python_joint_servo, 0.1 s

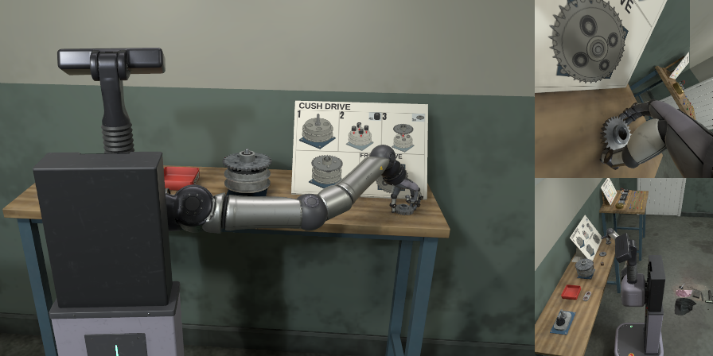R joints 139 97 66 53 -127 -73 27, 294 -751 832, 0 0 -100, 30 -95 0, 54, tips 12 6 105, 20 73 106, 5 73 105, -9 34 54. Torso joints 577. Base. Camera -1062 -283 1515, 92 -4 -39, -4 -100 1
arm.servo_j([2.433, 1.695, 1.151, 0.930, -2.211, -1.273, 0.472])
arm.gripper.move(0.054)
arm.move_thumb(0.012, 0.006, 0.105)
arm.move_index(0.020, 0.073, 0.106)
arm.move_middle(0.005, 0.073, 0.105)
arm.move_ring(-0.009, 0.034, 0.054)
torso.move(0.577)
base.move(0.000, 0.000, 0.000)

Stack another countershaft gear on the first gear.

arm.servo_j([2.430, 1.693, 1.144, 0.920, -2.202, -1.270, 0.470])
arm.gripper.move(0.038)
arm.move_thumb(0.014, 0.023, 0.104)
arm.move_index(0.019, 0.064, 0.106)
arm.move_middle(0.005, 0.063, 0.104)
arm.move_ring(-0.009, 0.034, 0.052)
base.move(0.000, 0.000, 0.001)
